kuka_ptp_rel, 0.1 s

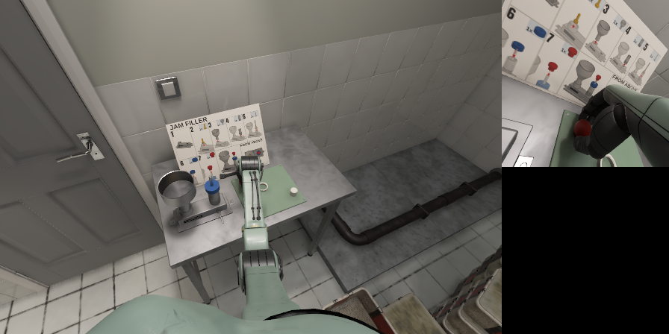R joints -49 30 69 1 -62 -2, 526 540 40, 0 0 -100, 64 77 0, 32, tips 19 29 149, 31 80 150, 8 81 150, -13 48 79. Torso joints 694. Base. Head 45 48. Camera 86 56 853, 48 47 -74, 70 -71 0

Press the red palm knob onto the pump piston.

GRIP(15.6)
SET_thumb({thumb_x 0.1, thumb_y 3.6, thumb_z -1.5})
SET_index({index_x 0.0, index_y -2.7, index_z -0.6})
SET_middle({middle_x 0.0, middle_y -2.8, middle_z -0.6})
